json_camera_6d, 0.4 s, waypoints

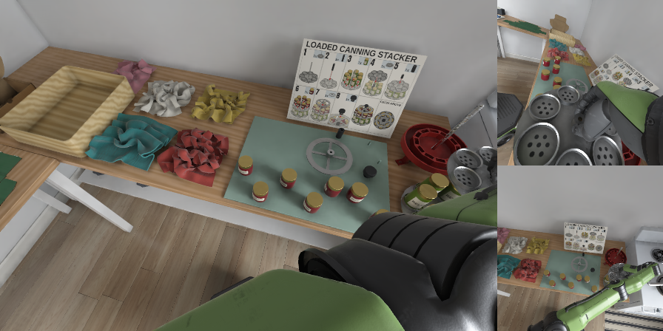R 608 31 544, -17 64 75, -72 -60 35, 16, tips 15 31 124, 23 61 125, 4 62 125, -10 43 56. Base. Head -25 57. Camera 714, 0 -54 -84
{"arm": {"position": [0.608, 0.031, 0.544], "rotation": [-0.676, 0.475, -0.563, -0.716, -0.602, 0.353], "gripper": 0.016, "thumb": [0.015, 0.031, 0.124], "index": [0.023, 0.061, 0.125], "middle": [0.004, 0.062, 0.125], "ring": [-0.010, 0.043, 0.056]}, "base": [0.000, 0.000, 0.000], "head": [-0.437, 0.997]}

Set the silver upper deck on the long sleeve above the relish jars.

{"arm": {"position": [0.607, 0.035, 0.552], "rotation": [-0.676, 0.481, -0.559, -0.719, -0.599, 0.354], "gripper": 0.001, "thumb": [0.018, 0.063, 0.110], "index": [0.021, 0.046, 0.119], "middle": [0.005, 0.046, 0.117], "ring": [-0.010, 0.043, 0.056]}, "base": [0.000, 0.000, 0.000], "head": [-0.436, 0.996]}
